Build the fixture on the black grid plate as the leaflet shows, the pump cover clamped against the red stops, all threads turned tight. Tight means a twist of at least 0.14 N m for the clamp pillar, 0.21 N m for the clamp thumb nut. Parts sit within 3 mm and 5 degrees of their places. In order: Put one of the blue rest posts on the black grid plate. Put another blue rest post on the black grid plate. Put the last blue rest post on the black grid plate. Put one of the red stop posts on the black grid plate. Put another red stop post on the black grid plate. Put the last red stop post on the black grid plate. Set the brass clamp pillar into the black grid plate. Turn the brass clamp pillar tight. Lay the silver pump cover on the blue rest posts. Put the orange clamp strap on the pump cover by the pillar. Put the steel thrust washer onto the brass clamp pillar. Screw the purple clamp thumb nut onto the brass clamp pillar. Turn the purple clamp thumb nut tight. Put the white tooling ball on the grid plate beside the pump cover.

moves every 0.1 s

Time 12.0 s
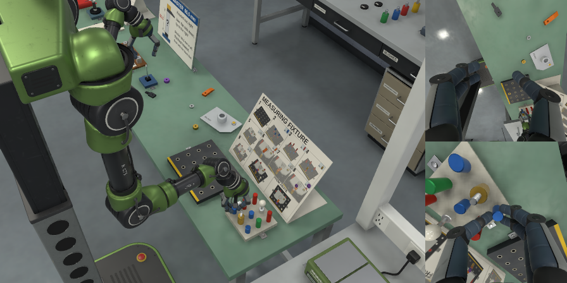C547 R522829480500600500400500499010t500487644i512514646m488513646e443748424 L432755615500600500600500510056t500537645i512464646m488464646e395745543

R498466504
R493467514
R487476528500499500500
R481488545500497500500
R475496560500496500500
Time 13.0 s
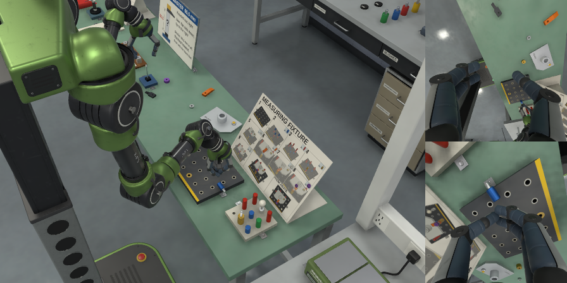C547 R506821518501600499400501492000t500496641i512506644m488506644e451746439 L432755615500600500600500510056t500537645i512464646m488464646e395745543

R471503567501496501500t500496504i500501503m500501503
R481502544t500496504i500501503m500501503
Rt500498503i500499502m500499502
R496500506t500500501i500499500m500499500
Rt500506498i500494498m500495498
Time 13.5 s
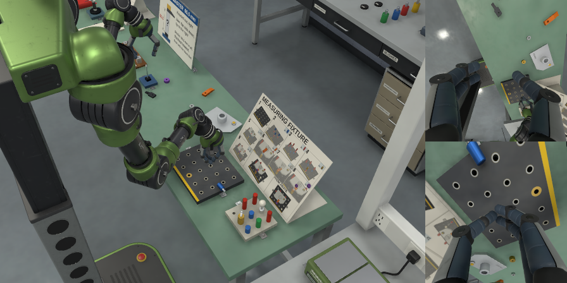C547 R500822532500600500401500489000t500493645i512506647m488505646e454743452 L432755615500600500600500510056t500537645i512464646m488464646e395745543

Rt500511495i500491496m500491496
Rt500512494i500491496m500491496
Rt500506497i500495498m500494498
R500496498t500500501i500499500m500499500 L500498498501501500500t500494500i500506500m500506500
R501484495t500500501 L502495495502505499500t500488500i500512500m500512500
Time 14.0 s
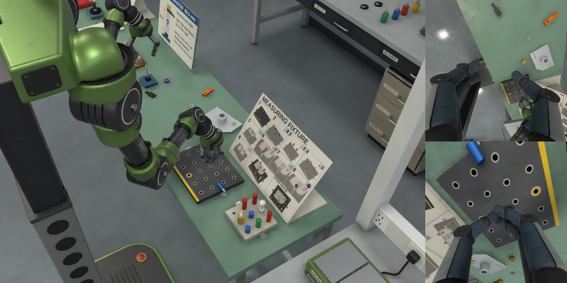C547 R500821532500600500401500489000t500495645i512504646m488504646e454743452 L432754615500600500600500509050t500534646i512467647m488467647e395745543

R503473489500502500500t500501500 L504494491505510497500t500498500i500501500m500501500
R508468476500506500500 L507498485511518494500t500489497i500508498m500508498
R514471461500511500500 L510504479517526492500t500495500i500505500m500505500
R521479441500517500500 L513510475521532492500t500490498i500508499m500508499
R526486426500521500500 L515513472524536492500t500502501i500499501m500499501
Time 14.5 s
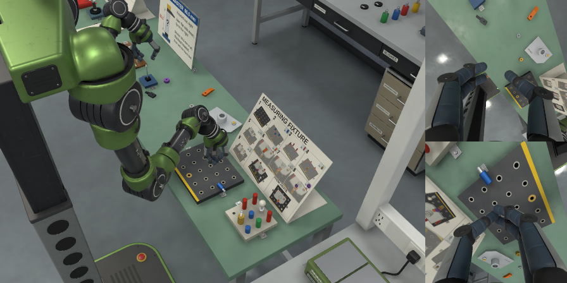C547 R505811520500600500400500501000t500495645i512504646m488504646e452745444 L435756610510598516598494480029t500522644i512477646m488477646e393746535

R529491417500524500500 L517515471525539494500t500496500i500503500m500503500
R531493413500525500500 L518516470525540496500t500502502i500499501m500499501
R532493412499525500500 L518516470525541499500t500501501
R532494411499525500500 L519517469524541501500
R532494411499525500500 L519518469524541503500
